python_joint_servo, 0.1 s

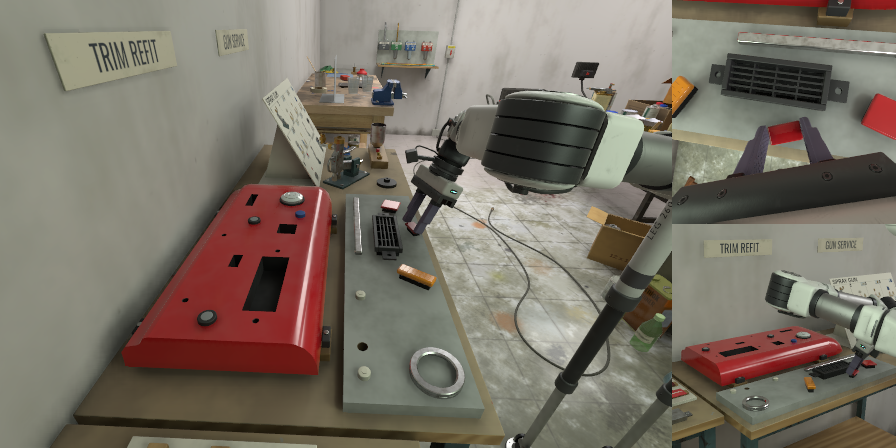R joints -27 101 98 130 106 91 -127, 620 -188 896, 37 16 -91, 39 -92 0, 41. Torso joints 634. Base. Camera 752 481 1275, 6 -86 -51, -100 -8 3
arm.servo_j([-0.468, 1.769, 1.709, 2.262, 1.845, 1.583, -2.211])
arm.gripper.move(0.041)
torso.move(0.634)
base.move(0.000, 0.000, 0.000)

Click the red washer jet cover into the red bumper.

arm.servo_j([-0.520, 1.816, 1.619, 2.247, 1.767, 1.594, -2.120])
arm.gripper.move(0.032)
